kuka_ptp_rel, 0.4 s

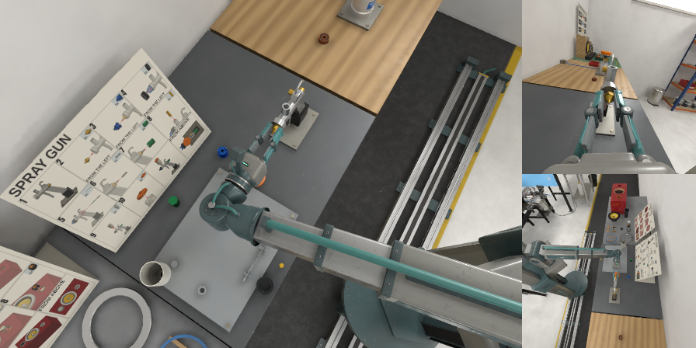R joints 37 75 99 112 -87 -100 -87, 402 -541 164, -74 -68 0, -66 72 22, 16. Torso joints 655. Base. Camera 518 -224 856, -8 -31 -95, -96 26 0

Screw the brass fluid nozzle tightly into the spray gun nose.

PTP_REL {A1 -0.01, A2 -0.08, A3 -0.1, A4 -0.5, A5 -0.21, A6 0.25, A7 47.39}
GRIP(0.0)
